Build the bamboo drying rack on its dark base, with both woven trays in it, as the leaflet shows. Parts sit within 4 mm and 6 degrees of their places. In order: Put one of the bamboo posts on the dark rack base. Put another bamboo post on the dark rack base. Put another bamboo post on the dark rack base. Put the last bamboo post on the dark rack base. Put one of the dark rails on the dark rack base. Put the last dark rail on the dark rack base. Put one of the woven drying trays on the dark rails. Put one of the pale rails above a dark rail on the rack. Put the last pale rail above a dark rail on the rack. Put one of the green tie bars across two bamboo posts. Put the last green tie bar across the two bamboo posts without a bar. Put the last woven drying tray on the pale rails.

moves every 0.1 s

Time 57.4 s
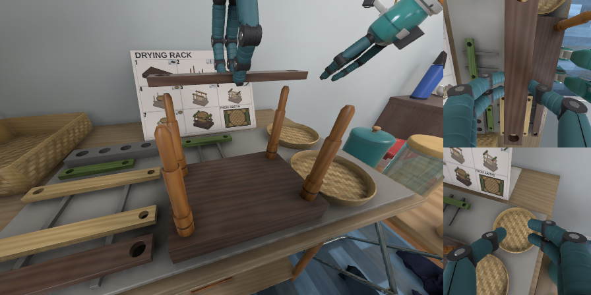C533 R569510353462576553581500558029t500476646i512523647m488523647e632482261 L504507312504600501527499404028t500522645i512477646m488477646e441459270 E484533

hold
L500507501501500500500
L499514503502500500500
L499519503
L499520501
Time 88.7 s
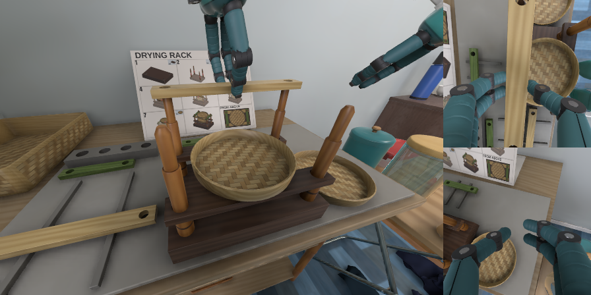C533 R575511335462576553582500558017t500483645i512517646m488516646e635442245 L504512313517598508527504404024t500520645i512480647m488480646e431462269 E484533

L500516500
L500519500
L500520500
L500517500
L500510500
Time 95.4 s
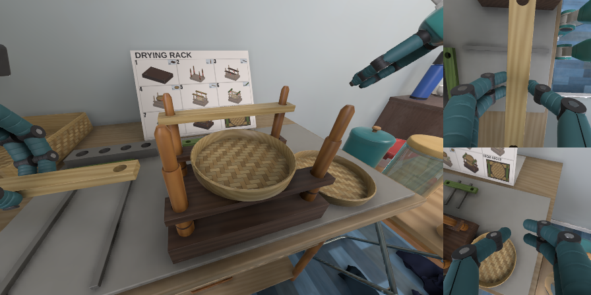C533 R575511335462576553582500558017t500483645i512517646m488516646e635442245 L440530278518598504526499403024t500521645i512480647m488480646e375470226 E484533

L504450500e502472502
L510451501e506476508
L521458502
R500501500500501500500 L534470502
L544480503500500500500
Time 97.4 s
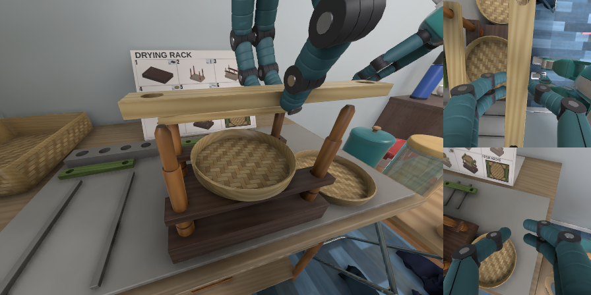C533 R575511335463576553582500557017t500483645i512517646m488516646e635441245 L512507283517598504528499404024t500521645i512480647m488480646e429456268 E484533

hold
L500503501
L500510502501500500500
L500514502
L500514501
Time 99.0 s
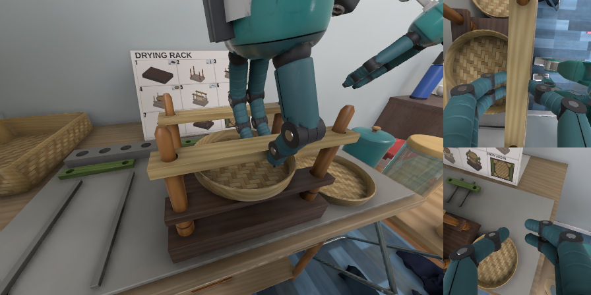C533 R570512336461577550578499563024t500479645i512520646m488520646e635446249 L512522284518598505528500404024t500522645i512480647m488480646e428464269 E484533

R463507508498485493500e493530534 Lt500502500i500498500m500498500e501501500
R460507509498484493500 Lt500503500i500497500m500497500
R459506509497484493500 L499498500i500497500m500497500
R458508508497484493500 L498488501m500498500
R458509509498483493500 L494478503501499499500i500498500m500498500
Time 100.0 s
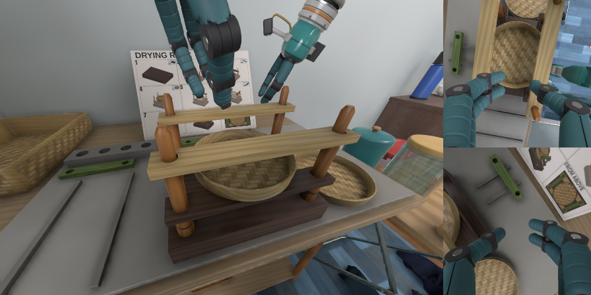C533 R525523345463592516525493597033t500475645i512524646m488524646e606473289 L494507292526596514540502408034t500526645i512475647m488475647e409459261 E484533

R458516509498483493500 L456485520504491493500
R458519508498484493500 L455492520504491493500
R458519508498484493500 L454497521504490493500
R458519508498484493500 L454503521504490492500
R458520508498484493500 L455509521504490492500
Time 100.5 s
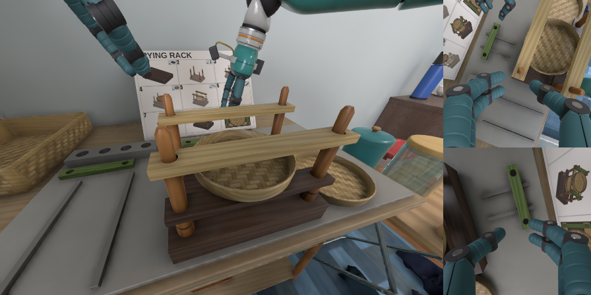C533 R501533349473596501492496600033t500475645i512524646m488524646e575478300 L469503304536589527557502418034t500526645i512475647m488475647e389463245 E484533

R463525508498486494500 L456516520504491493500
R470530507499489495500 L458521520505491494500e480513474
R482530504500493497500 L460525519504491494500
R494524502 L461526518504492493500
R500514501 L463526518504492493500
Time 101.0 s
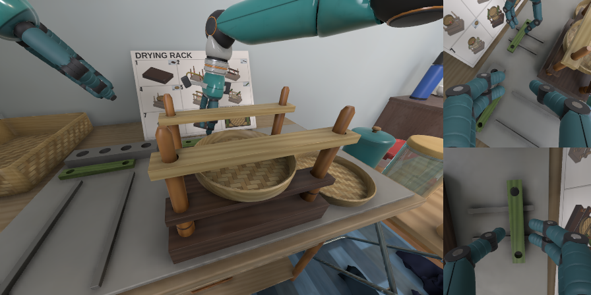C533 R488548351481598495474500597033t500475645i512524646m488524646e550483299 L446515315541582540570500429034t500526645i512475647m488475647e379472232 E484533

R500504501500500500500 L465525516504492494500
L472520513503494496500
R500500500 L480514509502495497500
L490506505
L497502501
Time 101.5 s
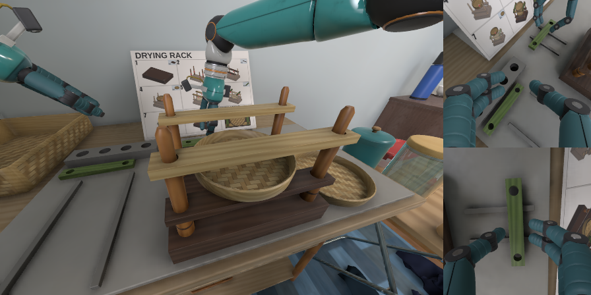C533 R488549352481598495474500597033t500475645i512524646m488524646e549483299 L433524322543577548577497436034t500526645i512475647m488475647e376478226 E484533

hold
hold
R499510498501500499500
R499518497501501499500
R499520497
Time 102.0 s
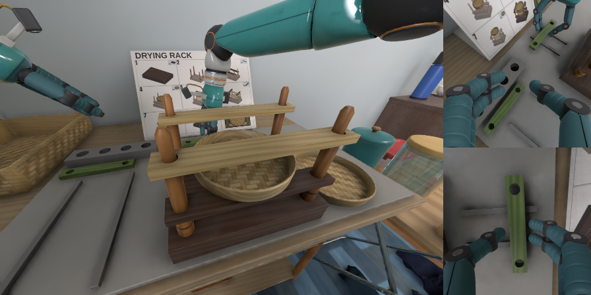C533 R488553351482598495475500597033t500475645i512524646m488524646e548486299 L433524322542577548577497436034t500526645i512475647m488475647e376478226 E484533

R499515499501500500500
R500508500
R500503500
hold
R500500500
Rt500504500i500496500m500496500
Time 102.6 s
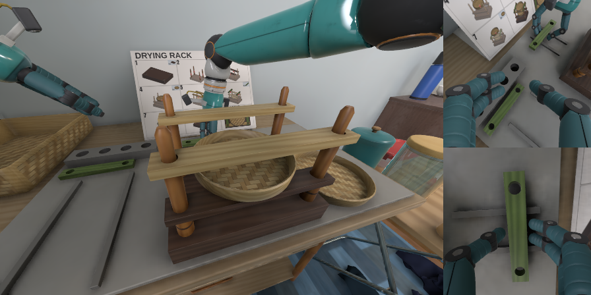C533 R488557351482598496475499597032t500475645i512524646m488524646e548488298 L433524322542577548577497436034t500526645i512475647m488475647e376478226 E484533

Ri500495500
Rt500504500m500496500
Rt500504500i500495500m500496500
Rt500504500i500495500m500496500
Rt500501500i500499500m500499500
Rt500510496i500492497m500492497
Rt500521491i500484494m500485494
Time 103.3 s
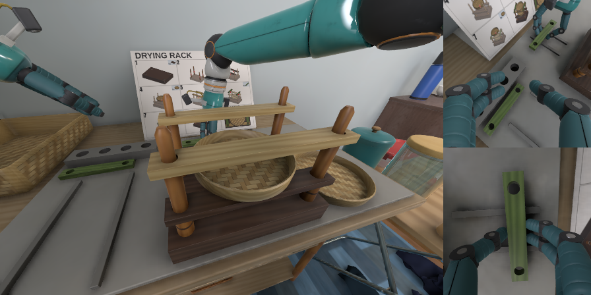C533 R488557351482598496475499597022t500480645i512519647m488519647e548488298 L433524322542577548577497436034t500526645i512475647m488475647e376478226 E484533

Rt500528486i500479491m500479491
Rt500526487
R500498500t500526487i500478491m500478491
R500488500
R500474500e508485506
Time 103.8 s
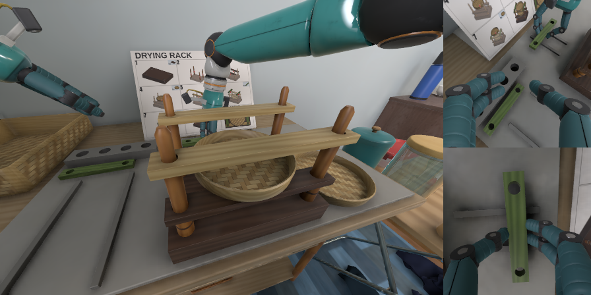C533 R488555351482598496474499597020t500482644i512519646m488519646e548487298 L433524322542577548577497436034t500526645i512475647m488475647e376478226 E484533

R500461500e510478507
R500453500e508475506
R500448500e506473505
R500446500
R501447500
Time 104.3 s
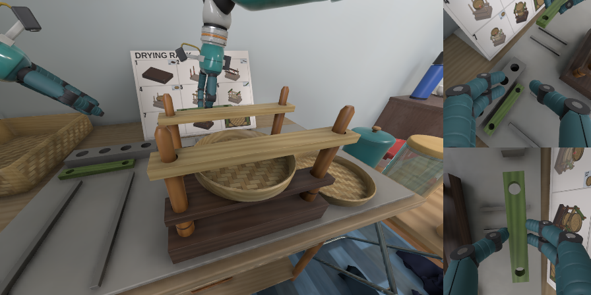C533 R488529351482598497474499597020t500482644i512518646m488519646e553473301 L433524322542577548577497436034t500526645i512475647m488475647e376478226 E484533

R501447500499499500500
R505448496500495500500
R509453491500491500500
R514468487499486500500
R517483483499483500500e521491501
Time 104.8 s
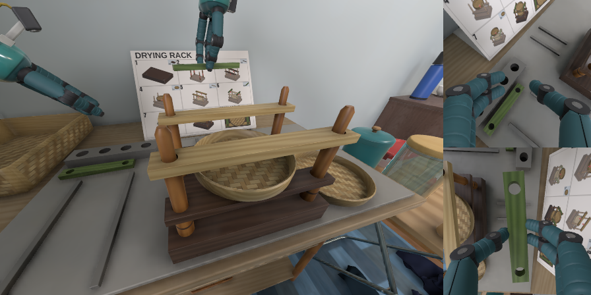C533 R491505348482598495465499594020t500482644i512518646m488519646e557461302 L433524322542577548577497436034t500526645i512475647m488475647e376478226 E484533

R519494482500481499500
R518498482500481500500
R518500482499481500500
R518500482499481500500
R518500482499482500500
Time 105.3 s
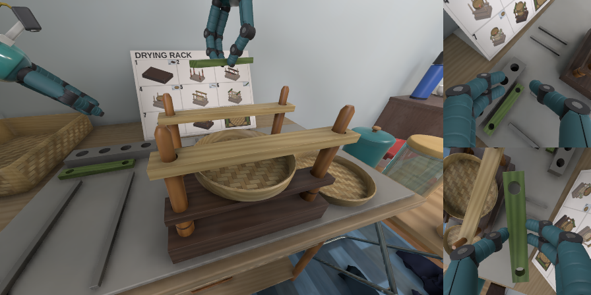C533 R502502337486598489431499573020t500482644i512518646m488519646e570461302 L433524322542577548577497436034t500526645i512475647m488475647e376478226 E484533

R518500481499481500500
R518500481499481500500
R519500482500481500500
R518500482500482500500
R518500482499482500500
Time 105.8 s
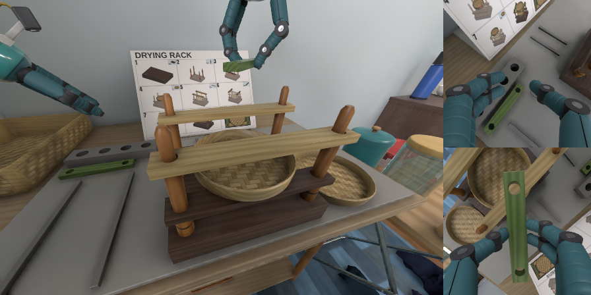C533 R512502326491598485410499544020t500482644i512518646m488519646e581462300 L433524322542577548577497436034t500526645i512475647m488475647e376478226 E484533

R518500482499481500500e517497495
R518500482500481499500e518491494
R518499482500481499500e518489493
R518500482499482500500e517493493
R518500482499482500500
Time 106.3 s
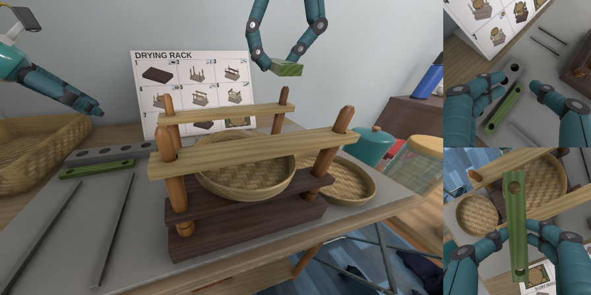C533 R521502317497599483401499512020t500482644i512518646m488519646e591459296 L433524322542577548577497436034t500526645i512475647m488475647e376478226 E484533

R518501481499481500500
R517500482499482500500
R516500484500484500500e514493493
R512506488500488500500e512491493
R507511492499492500500e507497496
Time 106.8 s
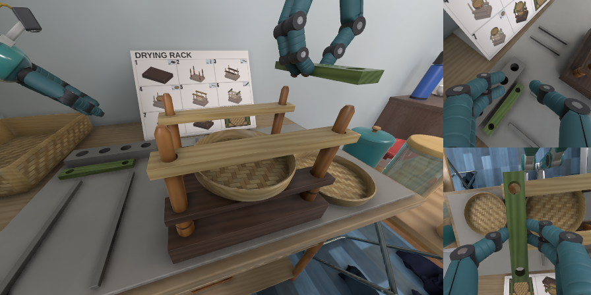C533 R531503307503598483402499478020t500482644i512518646m488519646e600457292 L433524322542577548577497436034t500526645i512475647m488475647e376478226 E484533

R503508496
hold
hold
hold
R501508500500500501500
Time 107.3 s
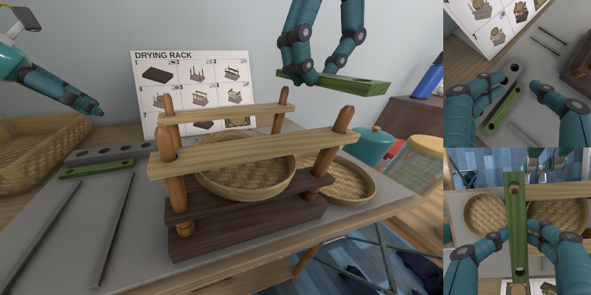C533 R532506306504598482403499475020t500482644i512518646m488519646e600457292 L433524322542577548577497436034t500526645i512475647m488475647e376478226 E484533

R501516501500500502500
R501518500
R500516500500500501500t500525488i500477490
R500518500
R500518500
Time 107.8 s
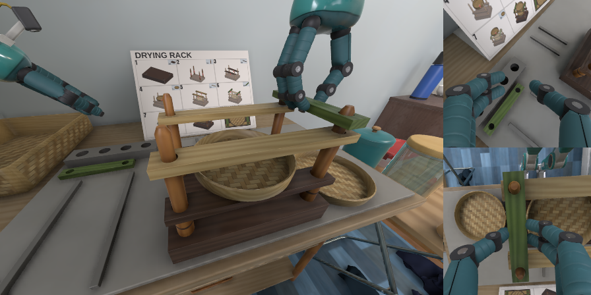C533 R532516306502598482403497475020t500482644i512518646m488519646e602462291 L433524322542577548577497436034t500526645i512475647m488475647e376478226 E484533

R500511499
R500503500
hold
hold
Rt500519492i500483493m500483494 L502504499499503502500t500504500i500496500m500496500
Rt500507498i500494498m500494498 L504507497498507503500t500513500i500487500m500487500
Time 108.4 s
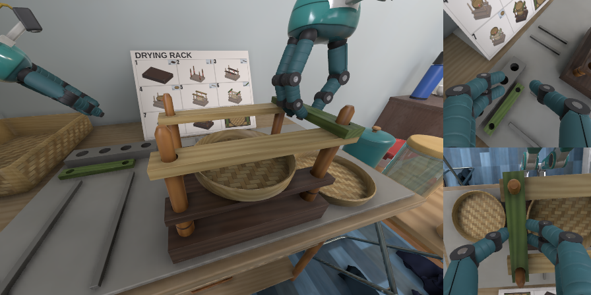C533 R532518306502598482403497474020t500482644i512518646m488519646e602463291 L433524322542577548577498436034t500526645i512475647m488475647e376478227 E484533

Rt500499500i500501500m500501500 L506510496497511505500t500517500i500483500m500483500
Rt500498500i500502500m500502500 L507513495496514506500
Rt500497500i500503500m500503500 L508515495496515507500
R500499500 L508515494496514507500
R501488501500501500500 L509514494496514507500
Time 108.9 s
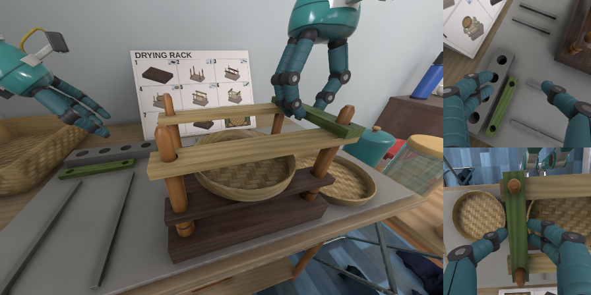C533 R532517306502598482403497475027t500478645i512522647m488522646e602463291 L437532318543585531557501418069t500544645i512458647m488458647e380480233 E484533

R502477502500504501500t500499500i500501500 L509514494496515507500
R505480504499510502500t500499500i500501500 L508515494495515507500
R509489505498515503500t500499500 L508516494495514507500
R511494506498517504500t500499500m500501500 L508523495496512507500
R511495507498518505500t500499500 L507529496497510506500
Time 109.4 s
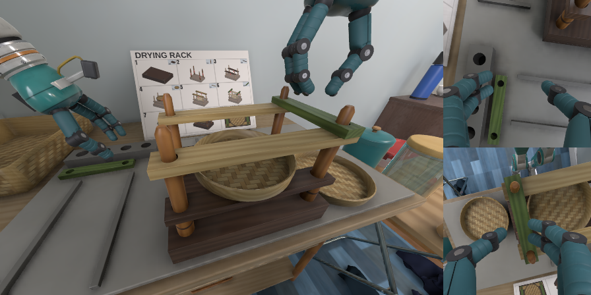C533 R535509308495598481401493492029t500477645i512523647m488523646e607459288 L441540315538591514535500406069t500544645i512458647m488457647e387482241 E484533

R510496507498518504500 L504528498499506503500
R510496506497518504500 L501522499500503501500
R510495506498517504500 L500512499
R510496507498517504500
R511497507498518504500e514493486
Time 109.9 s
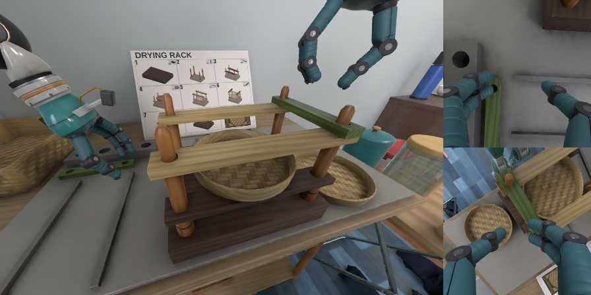C533 R541507312479596481406485529030t500476645i512523647m488523646e616458281 L442551314535593509527499404069t500544645i512458647m488457647e389486243 E484533

R511498506498518505500
R510498506498518505500
R510499506497518504500 L500501500
R510499507498517504500
R511500506498518504500
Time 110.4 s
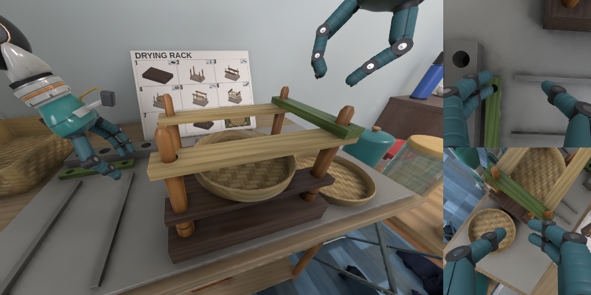C533 R547506316465593487423479560030t500476645i512523647m488523646e623456273 L442552314535593509528499404069t500544645i512458647m488457647e389486242 E484533

R511500506498518504500
R510501506498518504500
R510502506498517504500
R510502506498517504500
R510502506498518504500
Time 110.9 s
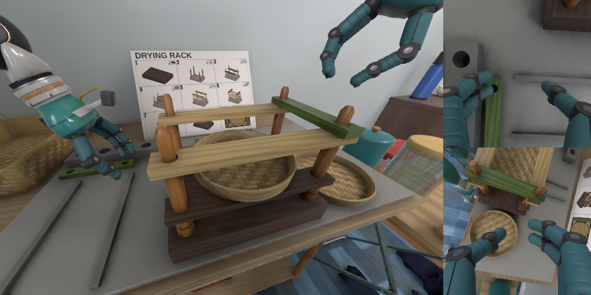C533 R552506320455589497449477583030t500476645i512523647m488523646e629453265 L442552314535593509528499404069t500544645i512458647m488457647e389486242 E484533

R510502506498518504500
R510502506498518504500
R510502506498518505500
R510503505498518505500
R510503505498518504500
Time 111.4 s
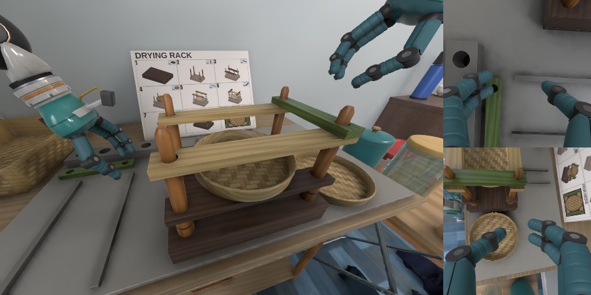C533 R558507323448585511483478596030t500476645i512523647m488524646e632450257 L442551314535593509528499404069t500544645i512458647m488457647e389486242 E484533

R510503506498517504500
R509502506498517504500
R509502506497518504500
R510502506498518504500
R510502506498518504500
